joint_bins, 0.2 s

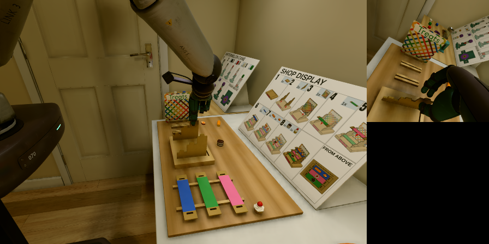R joints 21 57 47 93 -1 30 -68, 534 213 104, -6 4 -100, 24 97 3, 16, tips 15 31 125, 24 62 125, 7 62 125, -10 40 66, -21 39 59. Torso joints 670. Base. Camera 388 -365 392, 17 88 -45, 98 -19 0

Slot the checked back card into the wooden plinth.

118 114 131 125 129 136 138 43 128 128 128 128 128 128 128 128 128 128 128 128 128 128 128 128 128 128 128
